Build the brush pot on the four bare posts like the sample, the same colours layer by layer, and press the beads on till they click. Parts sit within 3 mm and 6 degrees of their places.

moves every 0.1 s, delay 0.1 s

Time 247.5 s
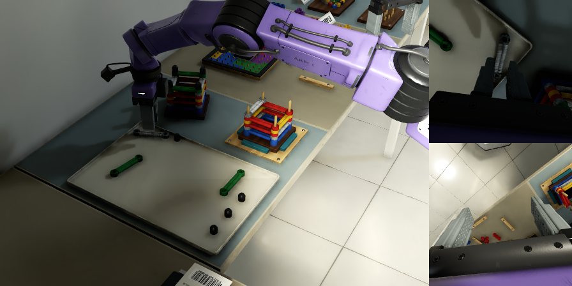C538 R596646534500600500412500452094e673558539 L461699525500600500514500599023e512606471

hold
hold
L500505499500501500500
L500512499
L500517499
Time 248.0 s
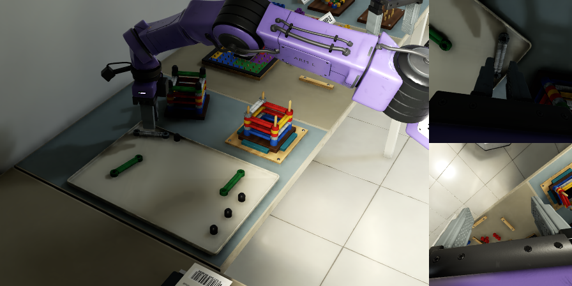C538 R596646534500600500412500452094e673558539 L461700525500600500514500599023e512606471

L500518499
L499515500
L500511499
L500505500
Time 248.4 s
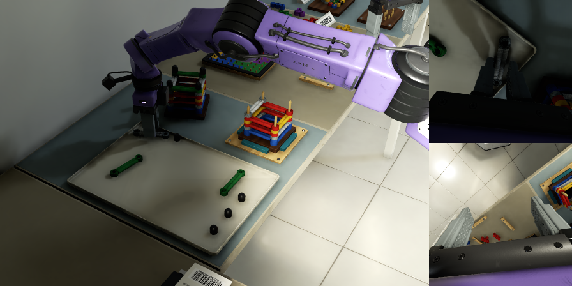C538 R596646534500600500412500452094e673558539 L461706525500600500515500599023e512610472

L500502500500500500488
hold
L500500500
hold
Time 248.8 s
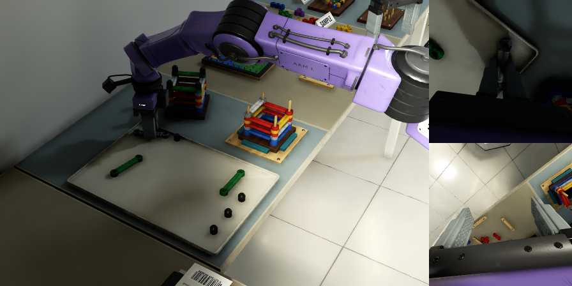C538 R596646534500600500412500452094e673558539 L461707525500600500515500599015e512612472

L501499500500500500495
L500495500
L501488500
L503474499500499500500
L509461499500497500500
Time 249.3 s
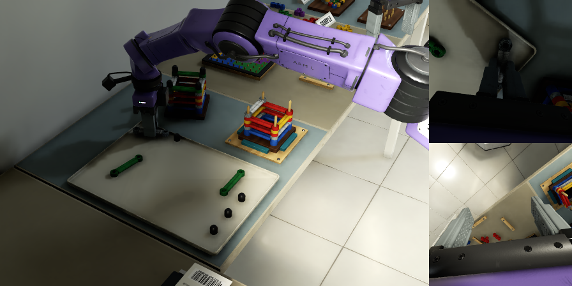C538 R596646534500600500412500452094e673558539 L461705525500600500514500599014e512610472

L525450498500490500500
L543446497500482500500
L559452496500475500500
L569463495500472499500
